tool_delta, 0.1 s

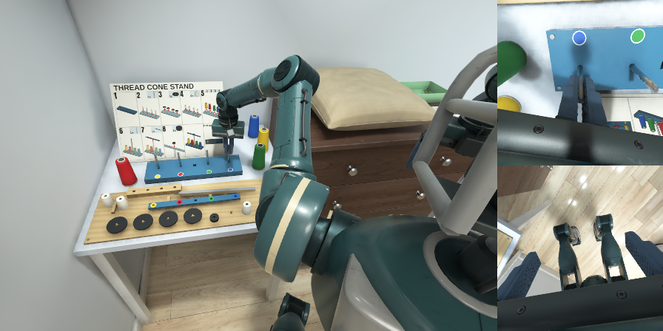R 446 353 400, 0 100 0, 87 0 -50, 110. L -52 573 735, 0 100 1, -100 0 8, 7. Base. Camera 1417, 3 66 75, 100 -4 0

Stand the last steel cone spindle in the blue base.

R500500500 L500500505500500500493 B500500500
